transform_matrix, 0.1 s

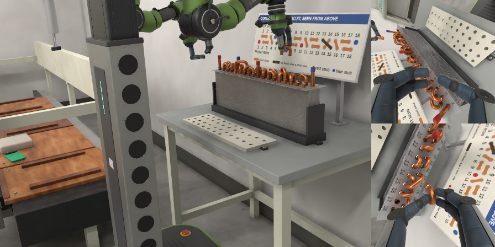R 488 -141 337, 53 28 -80, 62 51 59, 7, tips 0 -13 145, 12 12 147, -12 11 147. L 361 220 286, 29 -65 -70, -36 60 -71, 14, tips 0 16 129, 12 -15 131, -12 -15 131. Base. Camera -520 -1291 522, 43 86 -29, 88 -46 -7
right matrix: -0.578 0.624 0.526 0.488 0.811 0.512 0.283 -0.141 -0.093 0.590 -0.802 0.337; gripper: 0.007; thumb: 0.000 -0.013 0.145; index: 0.012 0.012 0.147; middle: -0.012 0.011 0.147
left matrix: -0.886 -0.361 0.292 0.361 -0.460 0.603 -0.652 0.220 0.059 -0.712 -0.700 0.286; gripper: 0.014; thumb: 0.000 0.016 0.129; index: 0.012 -0.015 0.131; middle: -0.012 -0.015 0.131
base: 0.000 0.000 0.000

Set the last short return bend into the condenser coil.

right matrix: -0.386 0.707 0.592 0.498 0.910 0.399 0.117 -0.171 -0.154 0.583 -0.797 0.336; gripper: 0.000; thumb: 0.000 -0.009 0.143; index: 0.012 0.007 0.145; middle: -0.012 0.007 0.145
left matrix: -0.942 -0.252 0.222 0.357 -0.335 0.743 -0.579 0.253 -0.019 -0.620 -0.785 0.286; middle: -0.012 -0.016 0.130
